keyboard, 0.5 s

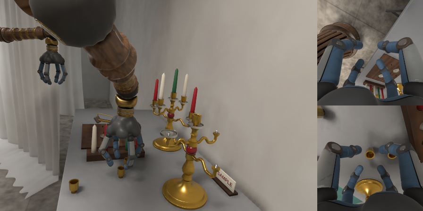R -97 392 671, 0 100 0, 84 0 55, 67, tips 0 -43 179, 44 0 179, 0 44 179, -43 0 179. L -630 209 1194, 0 100 0, -5 0 100, 59, tips 0 40 179, 39 0 179, 0 -39 179, -39 0 179. Camera 468, 3 24 97, 99 -11 0

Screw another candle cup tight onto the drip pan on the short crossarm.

R> f5 w1 q1 L> x1
